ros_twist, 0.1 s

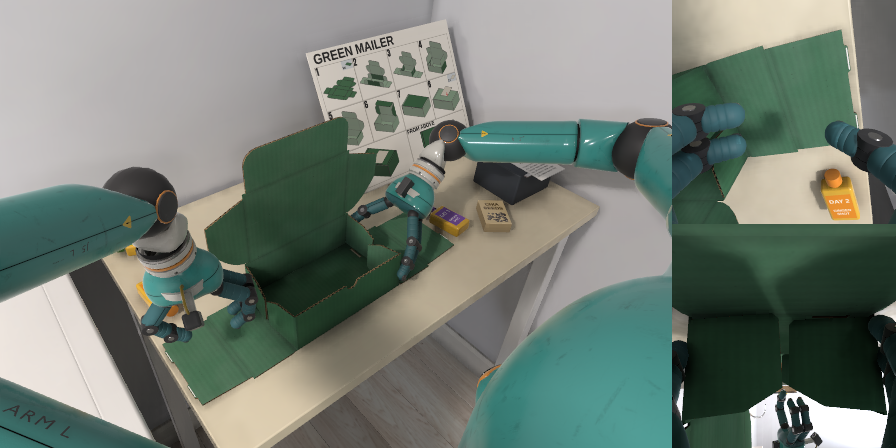R 517 -159 31, -6 77 -64, -100 -9 -1, 126, tips 0 -76 144, 12 67 148, -12 75 146. L 489 160 87, 0 -19 -98, 32 93 -18, 51, tips 0 36 134, 12 -32 132, -12 -33 132. Base. Camera 62 297 617, 60 -49 -64, -62 -78 2

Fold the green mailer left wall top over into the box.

right_twist: {linear: {x: 0.000, y: 0.000, z: 0.000}, angular: {x: 0.00, y: 0.00, z: 0.00}}
right_gripper: {position: 0.115}
right_thumb: {thumb_x: 0.000, thumb_y: 0.000, thumb_z: 0.000}
right_index: {index_x: 0.000, index_y: 0.000, index_z: 0.000}
right_middle: {middle_x: 0.000, middle_y: 0.000, middle_z: 0.000}
left_twist: {linear: {x: 0.037, y: 0.065, z: -0.054}, angular: {x: -0.08, y: 0.15, z: 0.63}}
left_gripper: {position: 0.049}
left_thumb: {thumb_x: 0.000, thumb_y: -0.014, thumb_z: -0.018}
left_index: {index_x: 0.000, index_y: 0.000, index_z: 0.000}
left_middle: {middle_x: 0.000, middle_y: 0.000, middle_z: 0.000}
cmd_vel: {linear: {x: 0.000, y: 0.000}, angular: {z: 0.00}}
